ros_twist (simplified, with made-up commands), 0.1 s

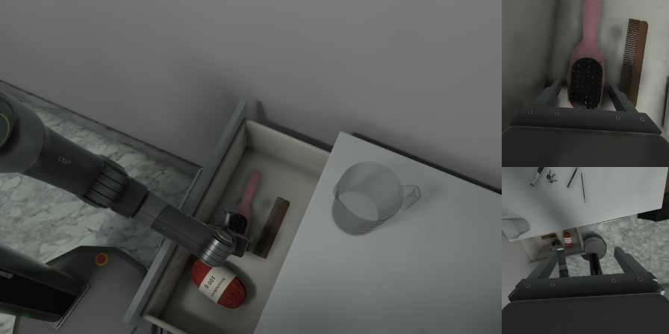R 597 88 766, 0 0 -100, 0 -100 0, 110. L 365 426 17, -8 41 -91, 98 19 0, 93. Camera 561 187 1219, -20 33 -92, 85 52 1

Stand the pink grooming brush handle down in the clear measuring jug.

right_twist: {linear: {x: 0.000, y: 0.000, z: 0.000}, angular: {x: 0.00, y: 0.00, z: 0.00}}
right_gripper: {position: 0.110}
left_twist: {linear: {x: -0.002, y: -0.001, z: -0.003}, angular: {x: 0.00, y: 0.00, z: 0.00}}
left_gripper: {position: 0.053}
